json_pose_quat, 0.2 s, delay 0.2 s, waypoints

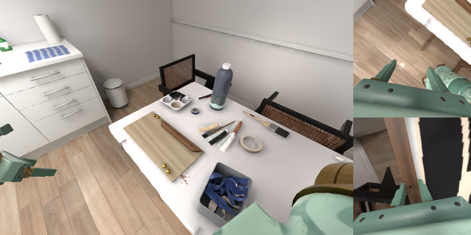R -411 -481 792, 2 -1 -100, 97 25 1, 32. L 538 234 939, 28 -31 -91, -76 -65 -1, 80. Base. Head -29 44. Camera 143 -39 1364, 63 -35 -69, -48 -88 0
{"right": {"position": [-0.411, -0.481, 0.792], "rotation": [0.010, 0.613, 0.790, 0.000], "gripper": 0.032}, "left": {"position": [0.538, 0.234, 0.939], "rotation": [0.086, 0.888, -0.407, 0.195], "gripper": 0.080}, "base": [0.000, 0.000, 0.000], "head": [-0.498, 0.764]}

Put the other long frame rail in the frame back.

{"right": {"position": [-0.411, -0.481, 0.786], "rotation": [0.011, 0.616, 0.788, 0.001], "gripper": 0.000}, "left": {"position": [0.538, 0.234, 0.938]}}
